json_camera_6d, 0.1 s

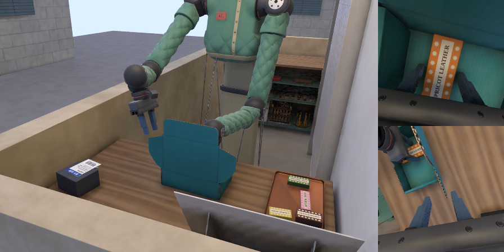R -148 12 1185, 24 95 22, -55 32 -77, 40. L 69 221 1243, -13 98 15, -91 -18 38, 67. Base. Camera 709, 2 -92 -39
{"right": {"position": [-0.148, 0.012, 1.185], "rotation": [0.800, -0.064, -0.597, -0.551, 0.316, -0.772], "gripper": 0.040}, "left": {"position": [0.069, 0.221, 1.243], "rotation": [-0.395, 0.091, -0.914, -0.910, -0.177, 0.376], "gripper": 0.067}, "base": [0.000, 0.000, 0.000]}

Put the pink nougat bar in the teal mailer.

{"right": {"position": [-0.148, 0.012, 1.185], "rotation": [0.800, -0.063, -0.597, -0.551, 0.316, -0.772], "gripper": 0.040}, "left": {"position": [0.070, 0.198, 1.236], "rotation": [-0.395, 0.092, -0.914, -0.910, -0.177, 0.376], "gripper": 0.067}, "base": [0.000, 0.000, 0.000]}
